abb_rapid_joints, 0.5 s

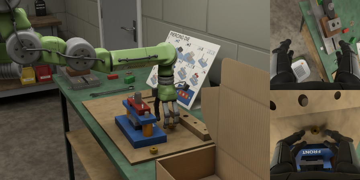R joints 3 13 49 27 146 108 -122, 591 -227 46, 0 0 -100, -10 -99 0, 52, tips 18 -34 147, 18 34 147, -18 34 147, -18 -34 146. L joints 71 -5 7 128 150 137 -132, 287 521 166, 44 21 -87, 86 -38 34, 126, tips 18 74 147, 18 -74 147, -18 -74 147, -18 74 147. Torso joints 813. Base. Camera 14 -1324 616, 36 87 -34, 92 -40 -4
T_ROB_R: MoveAbsJ [3.4,13.5,48.8,26.8,145.6,108.0,-122.2], vmax, fine, tool0;
T_ROB_R: g_MoveTo 52.5;
T_ROB_R: Set_thumb [18.5,-34.3,146.6];
T_ROB_R: Set_index [18.4,34.2,146.6];
T_ROB_R: Set_middle [-18.4,34.1,146.8];
T_ROB_R: Set_ring [-18.4,-34.2,146.5];
T_ROB_L: MoveAbsJ [71.0,-4.6,7.1,127.9,149.8,137.2,-132.2], vmax, fine, tool0;
T_ROB_L: g_MoveTo 126.1;
T_ROB_L: Set_thumb [18.4,74.0,146.6];
T_ROB_L: Set_index [18.4,-74.1,146.5];
T_ROB_L: Set_middle [-18.4,-74.1,146.5];
T_ROB_L: Set_ring [-18.4,74.1,146.5];
Set_torso [813.1];
Set_base [0.0,0.0,0.0];

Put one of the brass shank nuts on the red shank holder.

T_ROB_R: MoveAbsJ [3.5,14.4,45.5,26.8,147.2,104.6,-120.6], vmax, fine, tool0;
T_ROB_R: g_MoveTo 21.6;
T_ROB_R: Set_thumb [18.5,-16.9,146.6];
T_ROB_R: Set_index [18.4,17.6,146.7];
T_ROB_R: Set_middle [-18.4,16.3,146.9];
T_ROB_R: Set_ring [-18.4,-18.2,146.5];
Set_base [-0.1,0.0,0.0];
